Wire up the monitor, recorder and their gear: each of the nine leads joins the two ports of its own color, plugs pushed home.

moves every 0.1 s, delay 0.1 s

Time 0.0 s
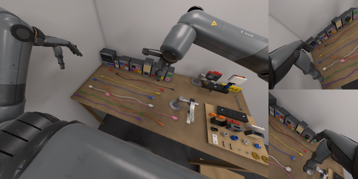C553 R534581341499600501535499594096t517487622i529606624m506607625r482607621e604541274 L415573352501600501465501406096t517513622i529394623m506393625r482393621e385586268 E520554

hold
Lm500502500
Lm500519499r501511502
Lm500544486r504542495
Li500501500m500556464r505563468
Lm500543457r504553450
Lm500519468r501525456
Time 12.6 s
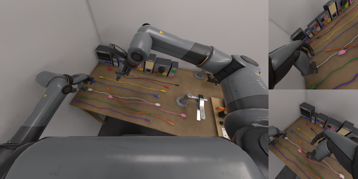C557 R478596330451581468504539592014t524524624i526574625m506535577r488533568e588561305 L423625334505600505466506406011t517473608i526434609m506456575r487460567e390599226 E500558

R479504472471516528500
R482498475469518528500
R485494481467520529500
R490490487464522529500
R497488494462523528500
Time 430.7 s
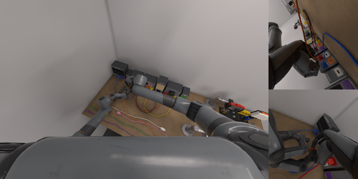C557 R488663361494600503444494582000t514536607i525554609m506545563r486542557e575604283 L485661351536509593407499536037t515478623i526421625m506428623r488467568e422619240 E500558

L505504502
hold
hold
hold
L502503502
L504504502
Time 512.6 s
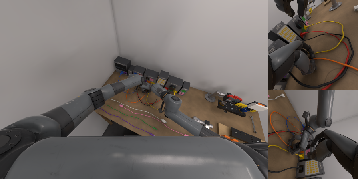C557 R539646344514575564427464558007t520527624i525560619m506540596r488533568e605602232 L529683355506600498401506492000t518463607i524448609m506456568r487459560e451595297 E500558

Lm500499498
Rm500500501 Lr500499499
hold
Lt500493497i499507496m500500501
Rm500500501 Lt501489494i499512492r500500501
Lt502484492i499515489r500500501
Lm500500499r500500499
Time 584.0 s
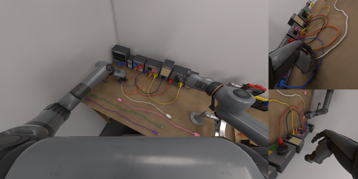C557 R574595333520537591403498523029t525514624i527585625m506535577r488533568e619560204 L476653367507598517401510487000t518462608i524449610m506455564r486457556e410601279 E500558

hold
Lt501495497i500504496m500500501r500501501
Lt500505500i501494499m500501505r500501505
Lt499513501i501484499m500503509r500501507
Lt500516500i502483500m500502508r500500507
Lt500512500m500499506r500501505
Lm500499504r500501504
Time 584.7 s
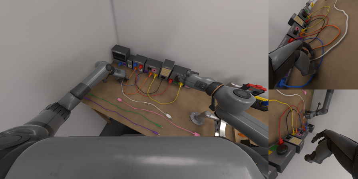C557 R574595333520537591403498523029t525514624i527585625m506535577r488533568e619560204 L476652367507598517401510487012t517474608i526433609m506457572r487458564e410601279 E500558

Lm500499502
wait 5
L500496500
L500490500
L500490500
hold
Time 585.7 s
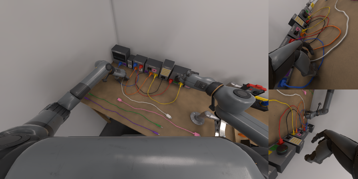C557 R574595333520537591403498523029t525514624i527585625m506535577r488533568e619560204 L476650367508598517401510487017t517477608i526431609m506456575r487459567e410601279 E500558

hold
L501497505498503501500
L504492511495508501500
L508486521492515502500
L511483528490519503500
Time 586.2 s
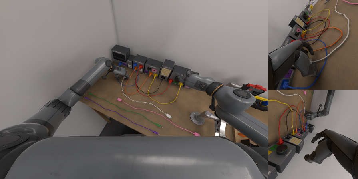C557 R575595333521537591403498523029t525514624i527585625m506535577r488533568e619560204 L477648369507599513401508493017t517477608i526431609m506456575r487459567e412598285 E500558

L511494526491517502500
L508509517493513501500
L503512508496507501500
L499507502
hold
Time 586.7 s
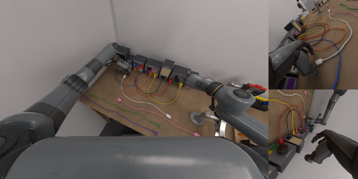C558 R574595333521537591403498523029t525514624i527585625m506535577r488533568e619560204 L482648379506600497402506519017t517477608i526430609m506456575r487459567e434582305 E500558

hold
hold
L500501500
hold
hold
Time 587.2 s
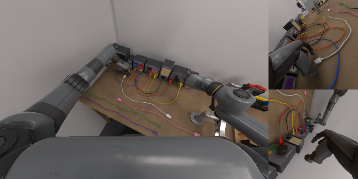C557 R574595333520537591403498523029t525514624i527585625m506535577r488533568e619560204 L482649379505600498402505519017t517477608i526430609m506456575r487459567e434582305 E500558

L499504500500496500500
L499509500500492500500
L499512500500493500500
L499512500
L500509500500499500500
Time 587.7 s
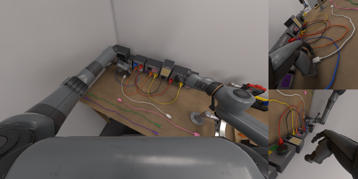C557 R574595333520537591403498523029t525514624i527585625m506535577r488533568e619560204 L481652379505600498401505511017t517477608i526430609m506456575r487459567e433585304 E500558

L501505500
L500502500
hold
hold
Lt500497500i500503500
Lt500495500i500505500
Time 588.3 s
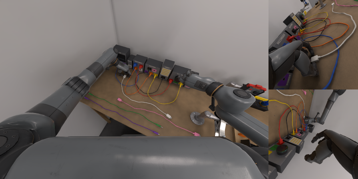C557 R574595333520537591403498523029t525514624i527585625m506535577r488533568e619560204 L481654379505600498401505510017t518477607i526430609m506456575r487459567e434585304 E500558

hold
Li500505500
Li500505500
Lt500498500i500505500
Lt500497500i500505500
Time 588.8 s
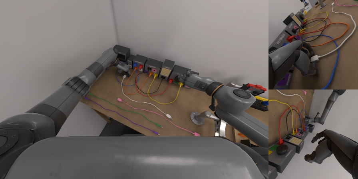C557 R574595333521537591403498523029t525514624i527585625m506535577r488533568e619560204 L481654379505600498401505510009t518473607i525437609m506456575r487459567e434585304 E500558

L501500499t500497500i500505500
Lt499500500i500501499
L500501500t500498499i500503498m500500497r500500497
hold
Lt501496499i500504498m500500497r500500497
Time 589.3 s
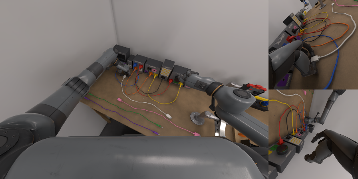C557 R574595333520537591403498523029t525514624i527585625m506535577r488533568e619560204 L481654379505600498401505510007t517472607i525440609m506456574r487459566e434585304 E500558

L500501500m500500497r500500497
Lm500500497r500500497
Lm500500497r500500497
hold
Lm500500497r500499497
R499500500 L500500500t500496499i499506498
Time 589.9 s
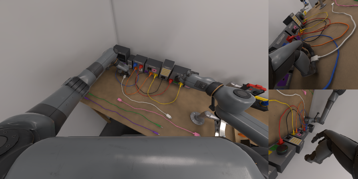C557 R574595333520537591403498523029t525514624i527585625m506535577r488533568e619560204 L481654379505600498401505510006t518471607i525440609m506456568r487459561e434585304 E500558

R492503501500499500500 L500495500t501492498i499509496
R483507503 L500487500t501489496i499512494m500499498r500499499
R469512506500498500500 L500473499m500499498r500499499
R456516508500496500500 L499461499t502488495i499512493
R448519509500495500500 L499452499m500500499r500500499
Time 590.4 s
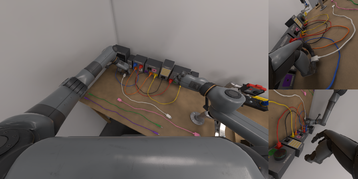C557 R567598334519537591402498521029t525514624i527585625m506535577r488533568e621564210 L481648379505600498401505510006t517471607i525441609m506455565r487458558e430585303 E500558

R445521510499495500500 L500449499500499500500m500500499r500500499
R444522510499495500500 L505449493500497501500
R445522510499495500500 L512454487500495501500
R443522511499494500500 L523470480500490500500
R444523512499494500500 L532490477500486499500
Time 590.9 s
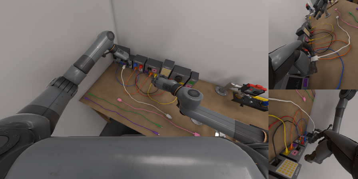C557 R537610340511537592401498513029t525514624i527585625m506535577r488533568e621578237 L484621376504600499400504505006t517471607i525441609m506455564r486457557e421583301 E500558

R446525516499494500500 L535514483499485500500e500517488
R450526521499494501500 L534531493499486500500
R460524524500495501500 L527534499500489499500
R472520523500496500500 L519527500501492499500
R484513515499497500500 L510516500501495500500
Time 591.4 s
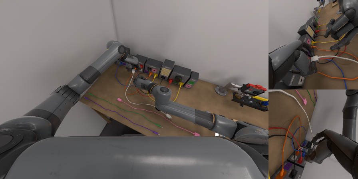C557 R509623350503537593400499503029t525514624i527585625m506535577r488533568e606597258 L501628369505600499402505480006t517471607i525441609m506455564r486457557e422591296 E500558

R494505506 L504507499500498500500
R499502501
hold
L500500500
hold
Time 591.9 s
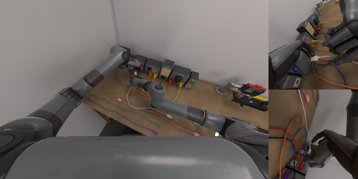C557 R505627354500538593400499501029t525514624i527585625m506535577r488533568e602599263 L503632369505600500403505476006t516471607i525441609m506455564r486457557e424593295 E500558

hold
hold
hold
hold
R498499505501501500500
R495499510502502499500
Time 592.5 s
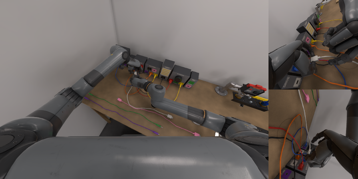C557 R505627355500538593400499501029t525514624i527585625m506535577r488533568e602599262 L503632369505600500403505476006t516471607i525441609m506455564r486457557e424593295 E500558

R494500515502503498500
R495502518501503498500
R497502514
R500501506
Lt504488495
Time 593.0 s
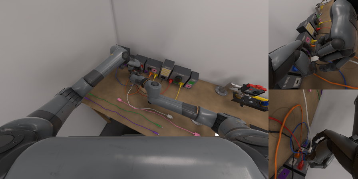C557 R503627362505536593400501505029t525514624i527585625m506535577r488533568e597601267 L504632369506600500403505476006t516471607i525441609m506455564r486457557e424593295 E500558

hold
hold
hold
Rt500506500i499494500
R500500500t499520501i499489501
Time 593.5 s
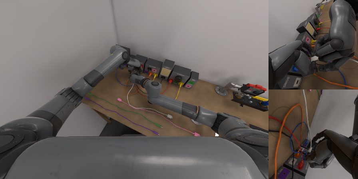C557 R503627362505536593400501505029t525514624i527584625m506535577r488533568e597601268 L503632369506600500403505476006t518471607i525441609m506455564r486457557e424593295 E500558

Rt500523499i499484498
Rt501524497i499484497
Rt501516497i499484496
Rt501513497i499485495
Rt501516495i499485494
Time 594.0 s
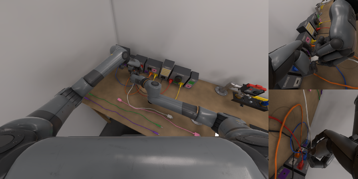C557 R503627362505536593400501505000t525541623i525562622m506535577r488533568e597601268 L503632369505600500403505476006t517471607i525441609m506455564r486457557e424593295 E500558

Rt501519492i499485494
Rt501520491i499485493
hold
Rt501519490i499486494
Rt502520490
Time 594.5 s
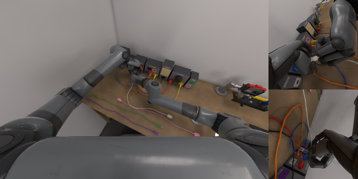C557 R503627362505536593400501505000t525544622i525560621m506535577r488533568e597601268 L503632369505600500403505476006t517471607i525441610m506455564r486457557e424593295 E500558

Rt502520489
hold
hold
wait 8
Lt503489496i499511494
R500499501 L500499500t502495499i500505498
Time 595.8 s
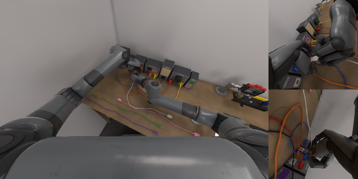C557 R503627362505536593400501505000t525543622i525560621m506535577r488533568e597601268 L503632369506600500403505476006t517471607i525441610m506455564r486457557e424593295 E500558

R500498501 Lt500501500i500499500
L500498499
R500499500 Lt500502500i500498500
R500499500 L500498500t500503500i500498500
R500499500 L500492502t501505500i501495500m500500501
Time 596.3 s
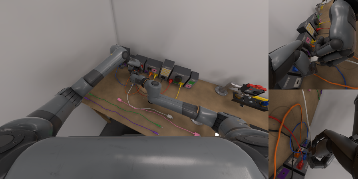C557 R503626362505536593400501505000t525543622i525560621m506535577r488533568e597601268 L503632369506600500403505476009t516472608i525439610m506455564r486457557e424593295 E500558

L497486505t501510501i501489499m500501505r500501505
L484479508t501510500i501488499m500502507
L471473511t500505499m500501508r500501505
L463468514t500501499m500500506r500501505
R498500500 L462464516t500499500r500501505
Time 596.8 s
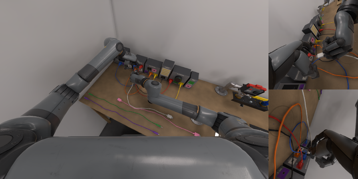C557 R503626362505536593400501505000t525543622i525560621m506535577r488533568e597601268 L495621373505600500403505476025t517483607i526426609m506457572r487459562e421589297 E500558

R494501504500503500500 L468458518m500500502
R489502510500506500500 L477456519500500500500
R479504520499511500500 L483461517m500500501
R468506529499516500500 L488470513
R463508533498519500500 L492483507
